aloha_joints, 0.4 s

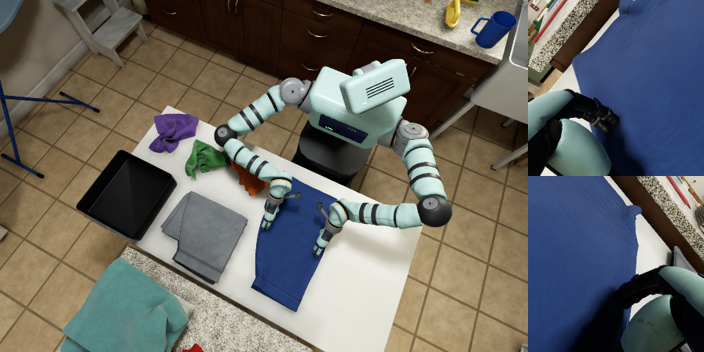R joints 75 51 -64 118 71 -104 113, 529 -103 817, 0 -1 -100, 100 0 0, 72, tips 13 -3 104, 18 82 105, 3 82 105. L joints 120 51 -119 119 66 -65 131, 528 111 819, 0 0 -100, -100 -1 0, 72, tips 12 3 104, 18 -81 105, 4 -82 105. Torso joints 156. Base. Camera 809 -4 2014, -34 -16 -93, -46 89 1
[2.097, 0.897, -2.082, 2.072, 1.155, -1.139, 2.287, 0.89, 0.012, 0.003, 0.104, 0.018, -0.081, 0.105, 0.004, -0.082, 0.105, 1.302, 0.886, -1.116, 2.054, 1.242, -1.812, 1.977, 0.90, 0.013, -0.003, 0.104, 0.018, 0.082, 0.105, 0.003, 0.082, 0.105, 0.156, 0.000, 0.000, 0.000]

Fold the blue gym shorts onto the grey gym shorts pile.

[2.081, 0.891, -2.082, 2.062, 1.141, -1.137, 2.292, 0.81, 0.012, -0.002, 0.104, 0.018, -0.077, 0.105, 0.004, -0.077, 0.105, 1.293, 0.882, -1.120, 2.046, 1.225, -1.801, 1.970, 0.82, 0.013, 0.002, 0.104, 0.018, 0.078, 0.105, 0.003, 0.078, 0.105, 0.155, 0.000, 0.000, -0.001]
